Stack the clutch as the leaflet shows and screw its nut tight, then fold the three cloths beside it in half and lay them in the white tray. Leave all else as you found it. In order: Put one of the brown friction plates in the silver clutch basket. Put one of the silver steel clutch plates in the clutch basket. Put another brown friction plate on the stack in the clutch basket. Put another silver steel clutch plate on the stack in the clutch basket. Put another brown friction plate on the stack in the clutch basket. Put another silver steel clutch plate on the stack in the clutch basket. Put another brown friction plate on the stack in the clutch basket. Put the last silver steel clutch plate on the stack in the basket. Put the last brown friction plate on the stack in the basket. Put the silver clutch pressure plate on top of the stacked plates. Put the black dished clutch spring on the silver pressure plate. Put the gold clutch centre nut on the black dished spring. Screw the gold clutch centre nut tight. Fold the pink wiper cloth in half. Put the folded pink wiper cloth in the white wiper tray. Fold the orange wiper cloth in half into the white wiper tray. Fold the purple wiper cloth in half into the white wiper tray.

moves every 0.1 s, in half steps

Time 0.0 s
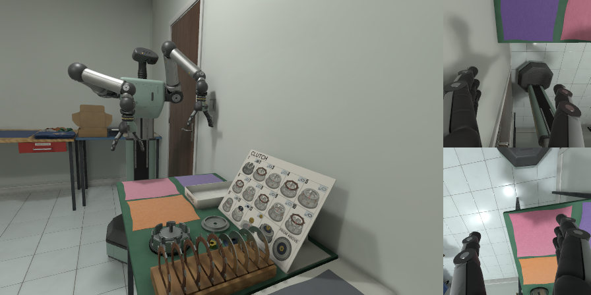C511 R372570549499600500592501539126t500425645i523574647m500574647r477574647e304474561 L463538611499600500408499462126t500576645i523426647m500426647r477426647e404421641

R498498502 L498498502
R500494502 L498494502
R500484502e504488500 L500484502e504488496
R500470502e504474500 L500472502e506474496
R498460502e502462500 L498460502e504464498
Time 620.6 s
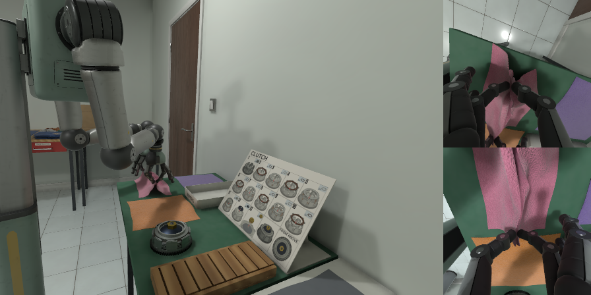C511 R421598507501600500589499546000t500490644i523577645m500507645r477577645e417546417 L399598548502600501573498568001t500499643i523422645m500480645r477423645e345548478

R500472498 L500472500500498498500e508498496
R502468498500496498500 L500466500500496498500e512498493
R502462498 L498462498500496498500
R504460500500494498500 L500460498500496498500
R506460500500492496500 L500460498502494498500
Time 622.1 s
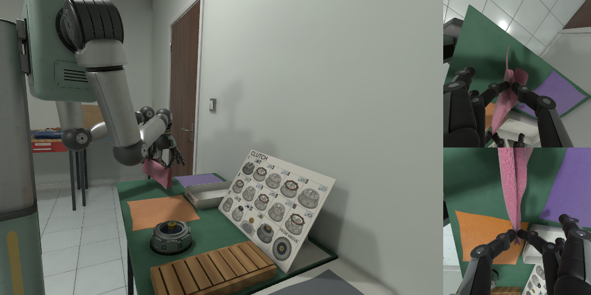C511 R435579511509600502571492569000t500490644i523577645m500507645r477577645e424543422 L404580546509600503552493585001t500499643i523422645m500480645r477423645e349547475

R547490512500480496500 L524490493500480496500
R549492514500480496500 L526492491498480496500
R549492514500480496500 L528492491498480494500
R549492516498480494500 L528492491498480494500
R551492516498478494500 L530492491498478496500
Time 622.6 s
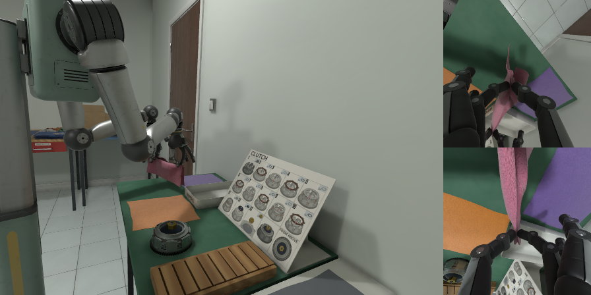C511 R449577516513599502556491582000t500490644i523577645m500508645r477577645e428541427 L412578544513599503533493594001t500499643i523422645m500480645r477423645e350547476

R551494518498478496500 L530492491498478496500
R549494518498478496500 L529494489498478494500
R547494518500480496500 L531494488498480494500
R547494516500480496500 L531496488498480496500
R545496516498478494500t500506498 L529496487498480496500
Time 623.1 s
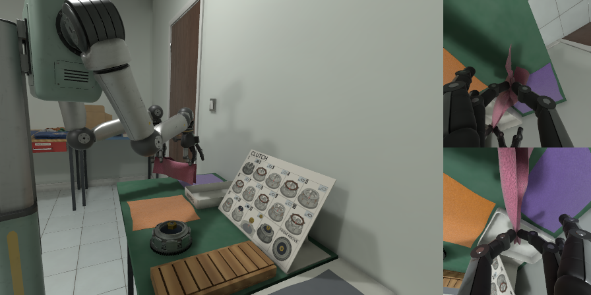C511 R463576521516599503538491592000t500490644i523577645m500508645r477577645e433537433 L421577542516599504513494599001t500499643i523422645m500480645r477423645e351547479

R543498518498480494500 L527496487498480494500
R539498516498482496500 L527498489498480494500
R537498516498482496500m500491496 L527498489498482496500
R535498516498480496500 L525498489496482496500
R535498516498480496500 L527498487496482496500
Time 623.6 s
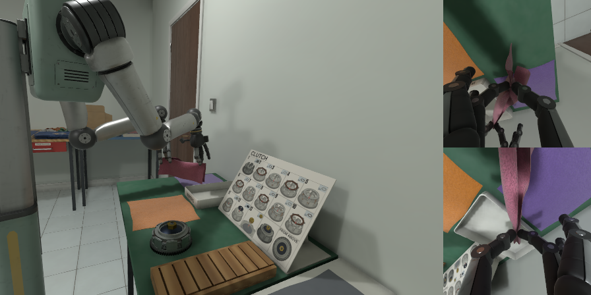C511 R474576527519598504519492598000t500490644i523577645m500508645r477577645e439533438 L429577539519598504494497600001t500499643i523422645m500480645r477423645e352547481

R535498516498482496500 L529498487498484494500
R533498516498482494500 L527498489498484494500
R533498516498482494500 L527500487498484496500
R533498516496482496500 L529500487498484496500
R533498516496482496500 L529500487496484496500
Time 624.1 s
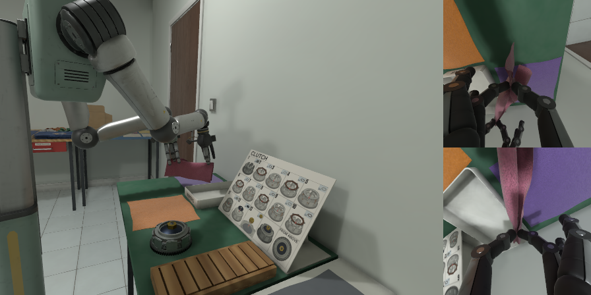C511 R484576532523597504502496600000t500490644i523577645m500508645r477577645e445527443 L437577536522597506479499598001t500499643i523422645m500480645r477423645e353547483

R531498517498480496500 L529498487496484496500
R531498517498480496500 L531498488498486494500
R529498517496482496500 L531500486498486494500
R529498517496482496500 L531500486496486496500
R529500517496482496500 L531500488496486496500
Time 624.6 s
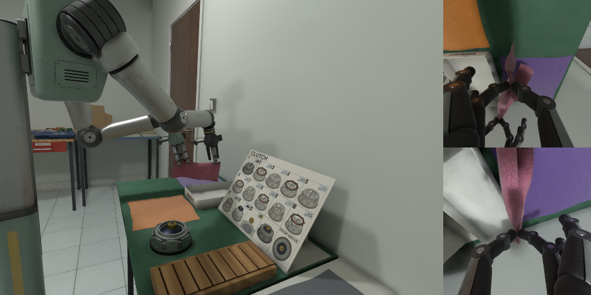C511 R493577538526597504484500599000t500490644i523577645m500508645r477577645e451519449 L447578533525597506465504594001t500499643i523422645m500480645r477423645e357546485

R529500519496480494500 L533500488498486496500
R527500519498480494500 L533502486498486496500
R525500517498482496500 L533500488498486494500
R525500515496482496500 L531500486496486494500
R523500513496484496500 L531500488496488496500
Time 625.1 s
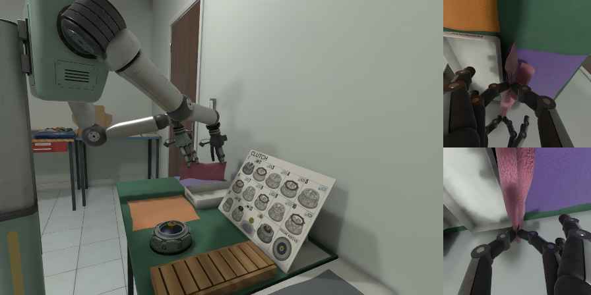C511 R501578543529596505466505594000t500490644i523577645m500508645r477577645e455508456 L456578530528596506453508588001t500499643i523422645m500480645r477423645e361545487

R517500511496486496500 L528502491498490498500
R514498509498488498500 L522500493498492498500
R510498506498492498500 L516500493498494496500
R504498502498494498500 L512500493500496498500
R500496498 L504500496500498500500
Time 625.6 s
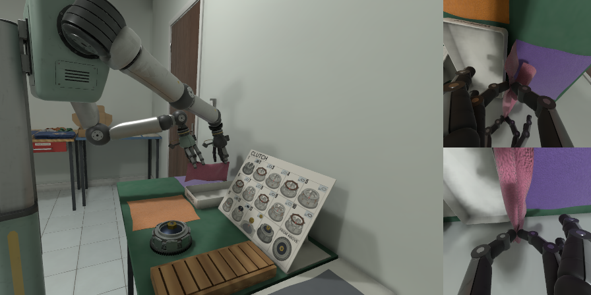C511 R504578546530595505458509591000t500490644i523577645m500508645r477577645e455498463 L462579529529595507448510585001t500499643i523422645m500480645r477423645e364543488

hold
hold
hold
hold
hold
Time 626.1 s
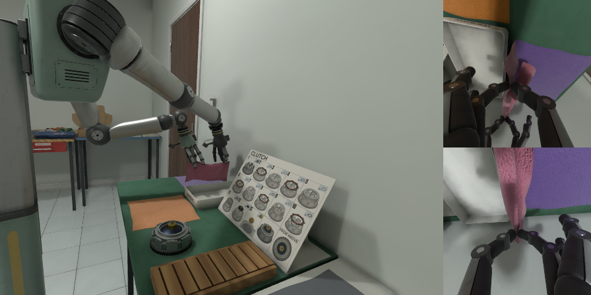C511 R504578546530595505458509591000t500490644i523577645m500508645r477577645e455497463 L462579529529595507448510585001t500499643i523422645m500480645r477423645e364543488

hold
hold
hold
hold
hold
hold
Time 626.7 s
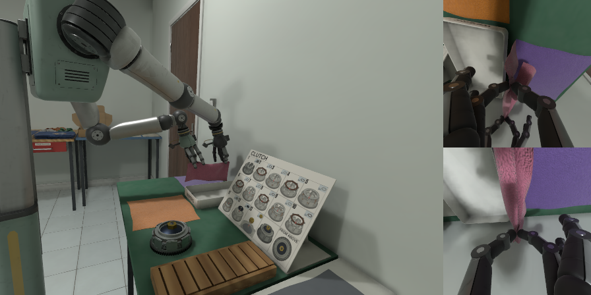C511 R504578546530595505458509591000t500490644i523577645m500508645r477577645e455497463 L462579529530595507448510585001t500499643i523422645m500480645r477423645e364543488

hold
hold
hold
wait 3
Le510494506
R498498494
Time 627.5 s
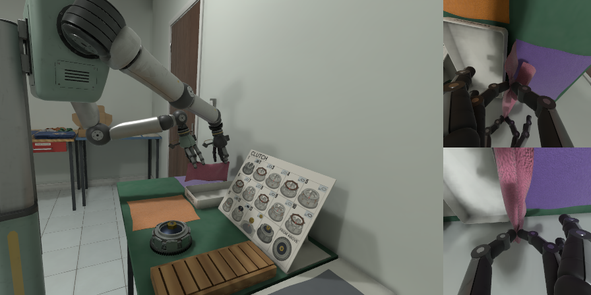C511 R504578546530595505458509591000t500490644i523577645m500508645r477577645e455497463 L462579529530595506448511585001t500499643i523422645m500480645r477423645e365543489

R498500494 L498502496500498500500e506496508
R496504494500498500500 L498508496e502496510
R496508494 L500512498e498498510
R498512492 L500514496500498498500e496500510
R498516490 L498518494e499498512
